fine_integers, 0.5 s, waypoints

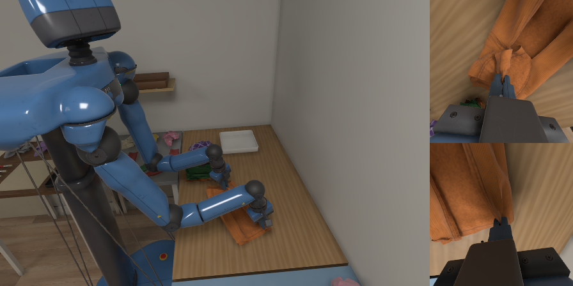R 592 -150 40, 22 7 -97, 92 30 24, 3. L 469 91 65, 20 8 -98, -76 -62 -21, 6. Camera 326 -835 895, 10 84 -53, 99 -14 -5
59162,-15044,3975,17599,24153,2917,258,46942,9092,6453,-26778,12886,-2138,578

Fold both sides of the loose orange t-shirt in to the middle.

58532,-15167,2975,17335,23785,3620,51,45697,8860,4053,-27331,10645,-2645,695
